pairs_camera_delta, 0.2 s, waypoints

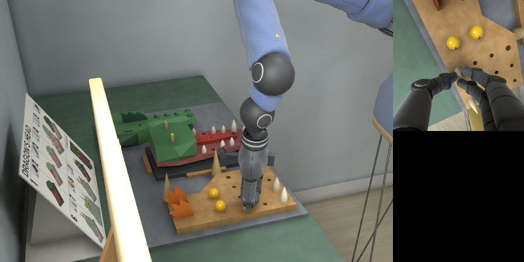R 134 171 1208, 0 80 59, 19 -58 79, 2, tips 0 -13 176, 15 15 178, -15 7 176. Base. Camera 809, -3 -87 -49

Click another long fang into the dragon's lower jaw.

position x=+0 y=-3 z=-1 grip=-2 thumb thumb_x=+0 thumb_y=+9 thumb_z=-4 index index_x=+0 index_y=-10 index_z=-3 middle middle_x=+0 middle_y=-3 middle_z=-1 | base forward=+0 left=+0 turn_left=+0.0
